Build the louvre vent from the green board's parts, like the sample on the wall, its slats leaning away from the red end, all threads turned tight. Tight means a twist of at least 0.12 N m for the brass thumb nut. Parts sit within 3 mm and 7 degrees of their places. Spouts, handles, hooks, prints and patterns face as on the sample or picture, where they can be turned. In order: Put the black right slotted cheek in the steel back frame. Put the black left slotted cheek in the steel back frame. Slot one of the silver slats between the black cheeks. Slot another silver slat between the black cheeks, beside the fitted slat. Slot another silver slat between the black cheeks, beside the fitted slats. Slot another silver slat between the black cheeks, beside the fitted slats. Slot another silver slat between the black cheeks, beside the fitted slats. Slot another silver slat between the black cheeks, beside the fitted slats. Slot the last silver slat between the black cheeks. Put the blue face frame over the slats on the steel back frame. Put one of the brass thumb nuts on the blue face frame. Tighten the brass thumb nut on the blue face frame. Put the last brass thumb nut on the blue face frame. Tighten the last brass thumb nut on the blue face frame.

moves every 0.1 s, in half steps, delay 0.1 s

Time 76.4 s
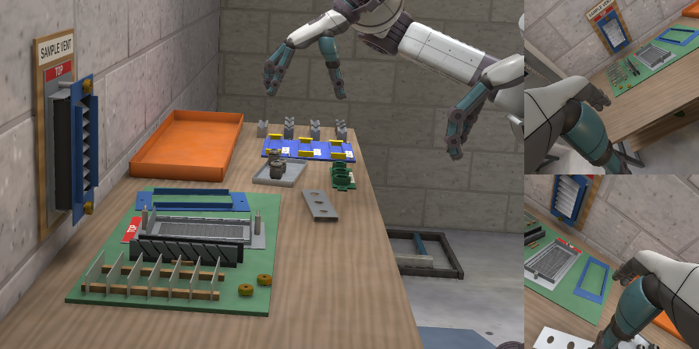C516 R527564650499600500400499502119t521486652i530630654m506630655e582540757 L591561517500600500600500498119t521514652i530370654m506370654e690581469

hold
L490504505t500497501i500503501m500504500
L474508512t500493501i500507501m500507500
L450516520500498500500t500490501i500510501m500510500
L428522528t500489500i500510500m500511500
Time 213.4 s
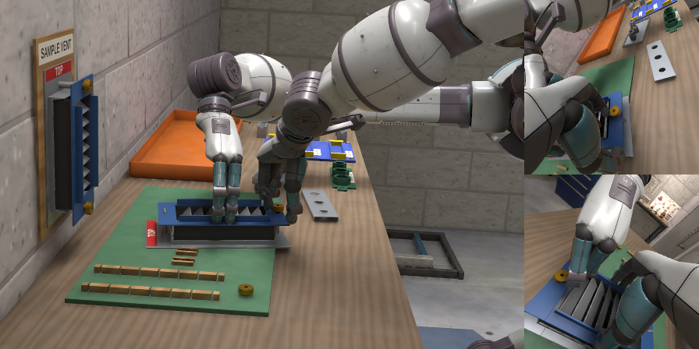C516 R487611596496600498514499401097t521500653i530617655m506618654e542583712 L513611590498600500548501412042t522484646i521397648m508446593e604500512

L517504514
L519504509i501503500
L520504501i501505500
L520504496i501506499
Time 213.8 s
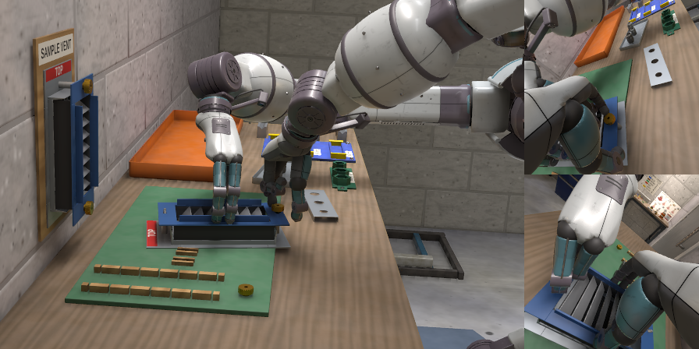C516 R487611596496600498514499401097t521500653i530617655m506618654e542583712 L516611593498600500547501412043t522484646i521394648m508446593e606498513

L518504492i501508499
L511504491i501509499
Li500509499
Li500509500
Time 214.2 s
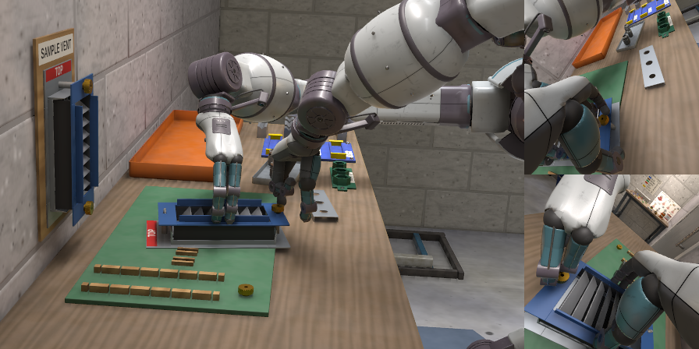C516 R487611595495600498513499401097t521500653i530617655m506618654e542583712 L520611592498600500547501412042t522484646i523398647m508446593e608498512

Li499508500
hold
hold
Li498501500
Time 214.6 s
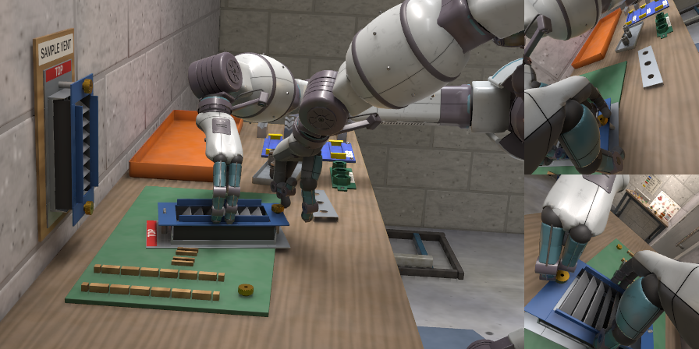C516 R487611595495600498513499401097t521500653i530617655m506618654e542583712 L520611592499600500546501411038t522484646i523405647m508446593e608498512

Li497500500
Li497499500
L496506489i497498500
L501506480i497497500
L502506473i497497500
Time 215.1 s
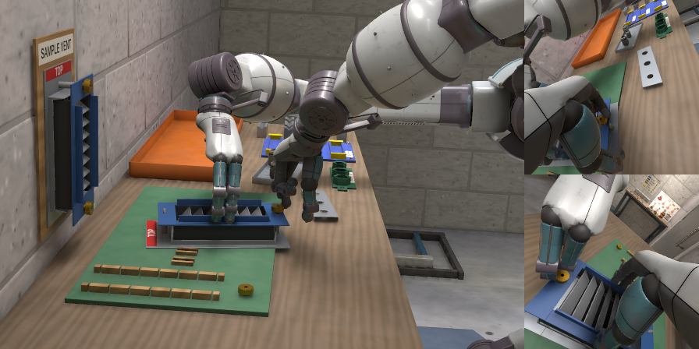C516 R487611595495600498513499401097t521500653i530617654m506618654e542583712 L521611591498600500546501411039t522484646i522402647m508446593e609499511

L499506470
L488504471
L478504473
L475504483
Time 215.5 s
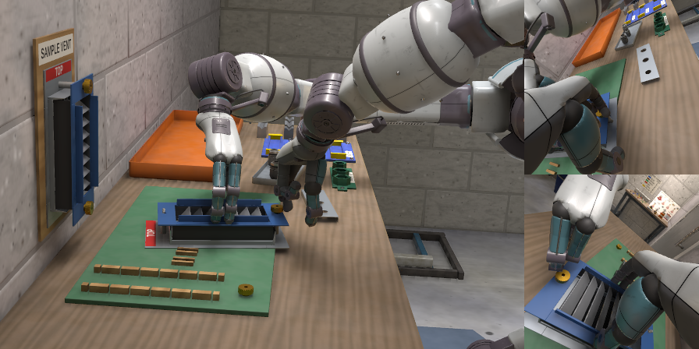C516 R487611595495600498513499401097t521500653i530617654m506618654e542583712 L520611585498600500547501412040t522484646i522402647m508446593e611500508

L473504492i498498500
L472504502
L474504512
L479504518i497496500
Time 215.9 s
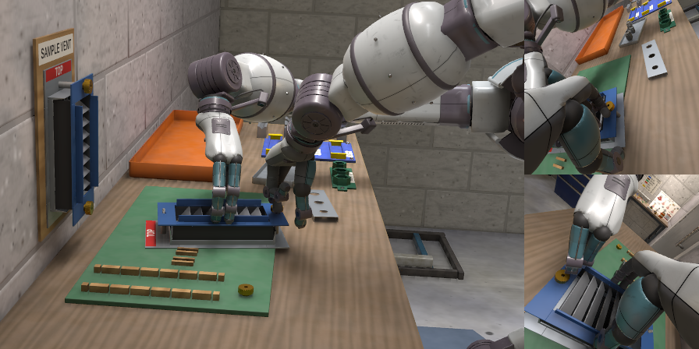C516 R487611595495600498513499401097t521500653i530617655m506618654e542583712 L515611585499600500547501412039t522484646i522403647m508446593e608501509

L486504522
L494504522
L502504523i497495499
L509504524
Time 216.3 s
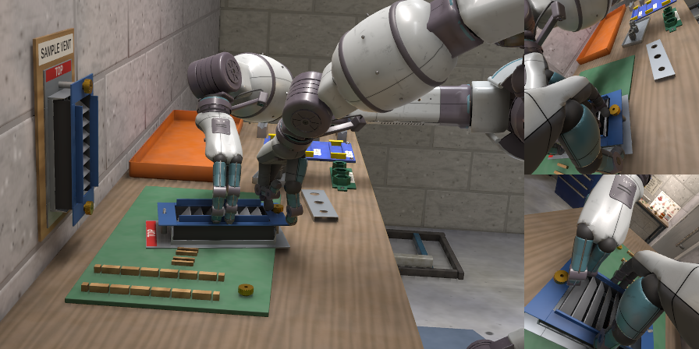C516 R487611595496600498514499401097t521500653i530617655m506618654e542583712 L513611588499600500548501412041t522484646i521398648m508446593e605500512

L514504520i498500499e500494506
L518504513i498503500e507494501
L520502504500500500500i498504500e513494498
L521502497i499506500
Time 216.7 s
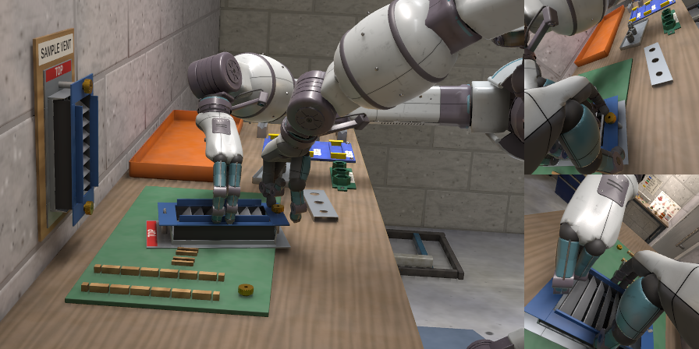C516 R487611595496600498514499401097t521500653i530617655m506618654e542583712 L516611592498600500548501412043t522484646i521394647m508446593e606498513

L522504493i499508500
L517506486i499509500
L513506479i500511500
L508506473
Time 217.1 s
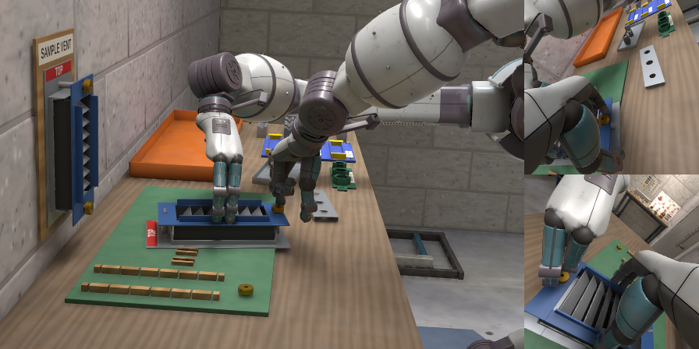C516 R488611595495600498513499401097t521500653i530617654m506618654e542583712 L520611591498600500547501412043t522484646i521395648m508446593e609498511

L501506469i500511499
L489506470i499508499
R496524502 L481506473
L476504485i499497500
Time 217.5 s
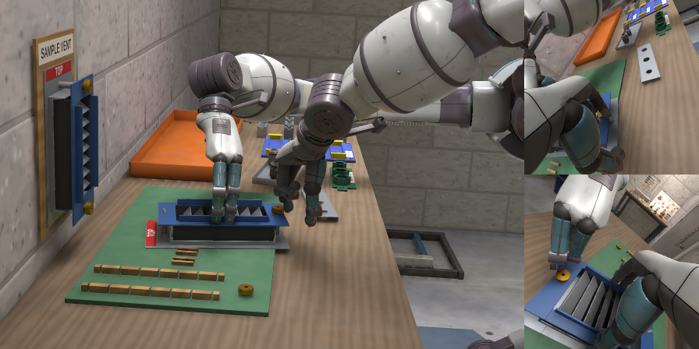C516 R487611595495600498513499401097t522500653i530617654m506618654e542583712 L520611584498600500547501412037t522484646i523406647m508446593e611500508

L471502493i499495501
R496522502 L470502503i499494501
L475504510
L480504517i499495500
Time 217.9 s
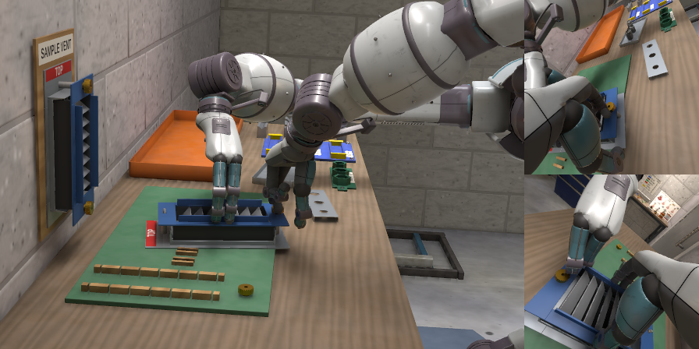C516 R487611595495600499513499401097t521500653i530617654m506618654e542583712 L515611584498600500548501412039t522484646i522404647m508446593e608501509

L486504522i499494500
L493504526i499493500
L499504526
L507504522i500497500
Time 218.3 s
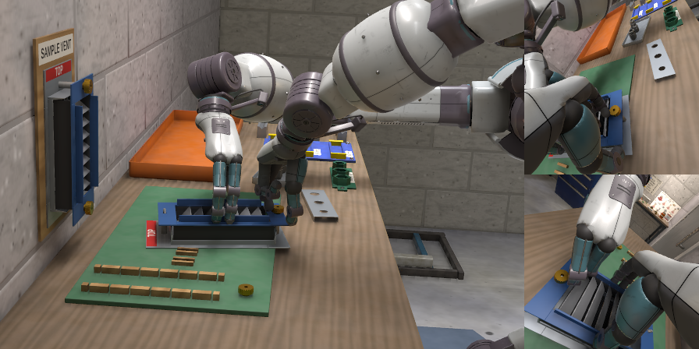C516 R487611595496600498514499401097t521500653i530617655m506618654e542583711 L513611589498600500548501412041t522484646i521398647m508446593e604500513

L513504519
L517502514i500501500
L519502509e511496496
L521502500i501503500e516500490
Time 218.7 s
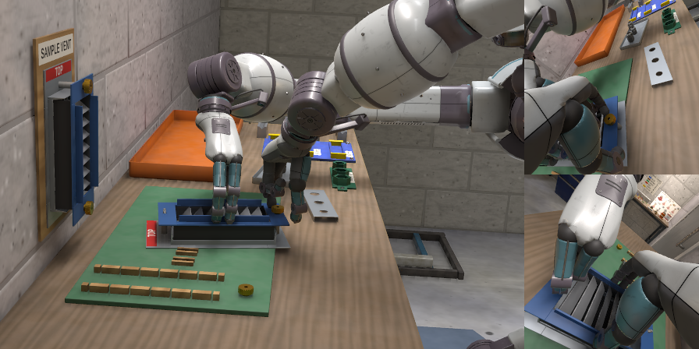C516 R487611595496600498513499401097t521500653i530617654m506618654e542583711 L517611593498600500548501412043t522484646i521396647m508446593e605498514

L521504491i501504500
L519504485i501505500
L514504481i500505500
L507502474i500505500
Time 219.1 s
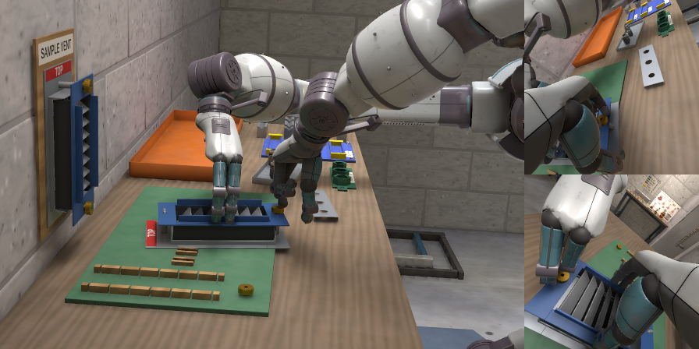C516 R487611595495600499513499401097t521500653i530617654m506618654e542583711 L521612590498600500547501412041t522484646i522399648m508446593e610498511

L499502470
L489502470i499502500
L481504473i499500500
L479502479i500498500
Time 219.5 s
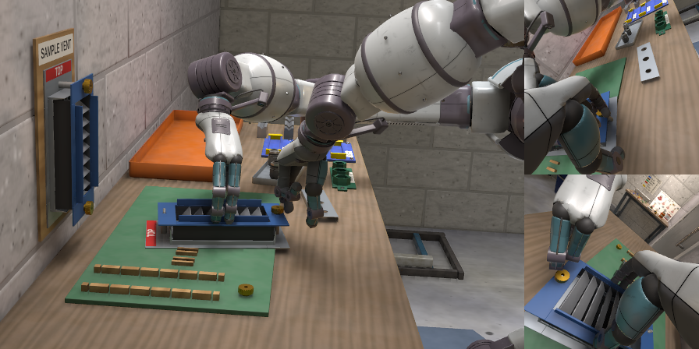C516 R487611595495600498513499401097t521500653i530617654m506618654e542583712 L520611584498600500548501412039t522484646i522402648m508446593e612500508

L485502484
L489500491
hold
hold
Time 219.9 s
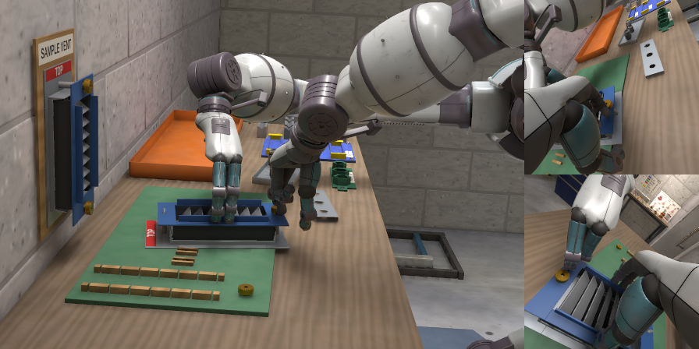C516 R487611595495600499513499401097t521500653i530617654m506618654e542583712 L518611582498600500548501412040t522484646i522401648m508446593e612501507

L498494499
L498488499t500498497i500501497
L497484500t502495491i502505491
L496488502t502492487i502508488
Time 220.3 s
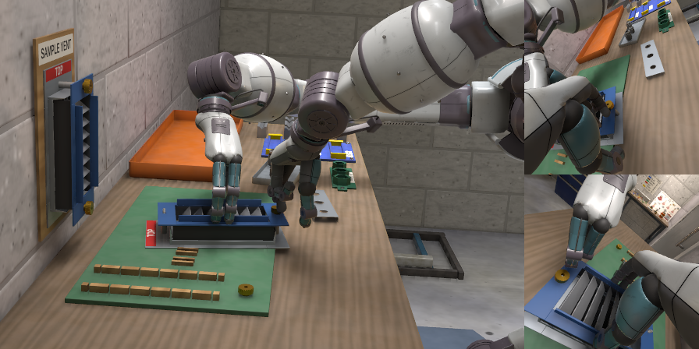C516 R487611595495600498513499401097t521500653i530617654m506618654e542583711 L519609582498600500548501412036t522481643i523403644m508446593e613500507

L493494505500498500500t502491490i503509491
L491500511500494500500t501490495i502509496
L489502519500488500500t500491499
L486502525500484500500i500505500
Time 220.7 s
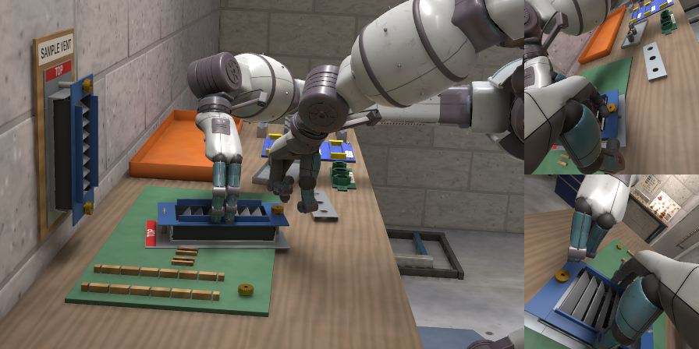C516 R487611595495600499513499401097t521500653i530617654m506618654e542583712 L518608584498600500550501414021t524471633i525413635m508446593e612497511

L482502530502482501500t500504502i500501500
L481502531502482501500t501499499i501508498m500500497
L482502532502480501500t500501499i500502500m500499500
L482502532502480501500t500496499m500500501
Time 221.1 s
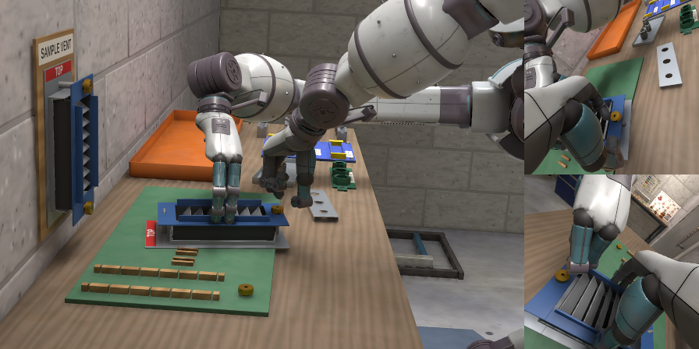C516 R487611595495600499513499401097t521500653i530617654m506618654e542583711 L514607590498600501562502421016t524469634i526419634m508446591e609490520

L483502528502484501500t500494498i500503499m500500499e487484531
L486504519500488500500t500499500i500499500m500500501e487496515
R497522500 L489510512500492500500t500501500i500501500e489502506
L493514508502494501500t500501501i500497501
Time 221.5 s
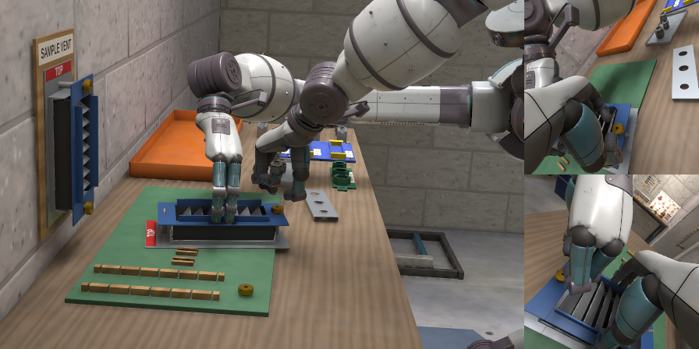C516 R487611595495600499513499401097t521500653i530617654m506618654e542583712 L512608596497600501570502429012t524465632i526420634m508446592e606488526

L496520505i500498501
L496522502
L497524500
L497524497
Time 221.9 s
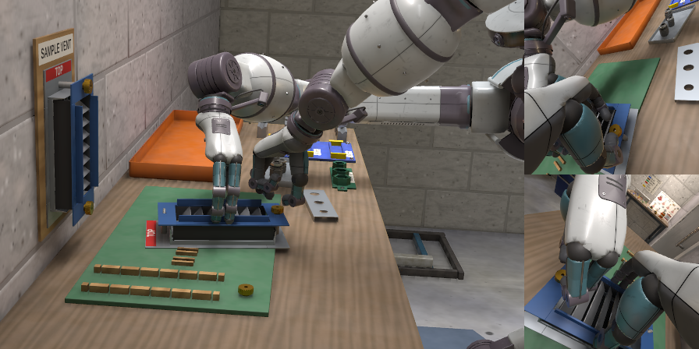C516 R487611595495600499513499401097t521500653i530617654m506618654e542583712 L511612597497600501571503430014t524465633i526417635m508445593e603489526

L498524499
L498520499
L497514500
hold
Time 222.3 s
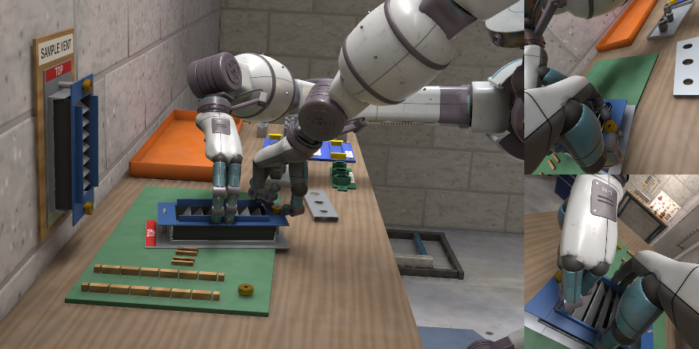C516 R487611595495600498513499401097t521500653i530617654m506618654e542583712 L511616597497600501571503430014t524465633i526417635m508445593e601490526

hold
Lt500498500i500502500
Lt500495500i500505500
hold
Li501505500
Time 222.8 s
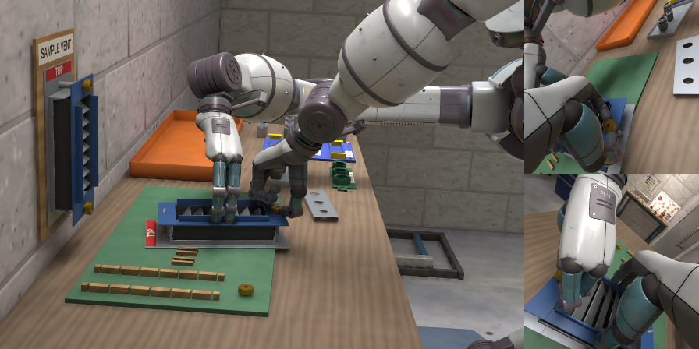C516 R487611595495600498513499401097t521500653i530617654m506618654e542583712 L511616597496600501571504430008t524462633i526421636m508445593e601490526

Lt500503500i500501500
Lt500497498i501506497m500500498
Lt501489495i502512494m500501496
Lt502484493i503516491
Li503515492m500500496
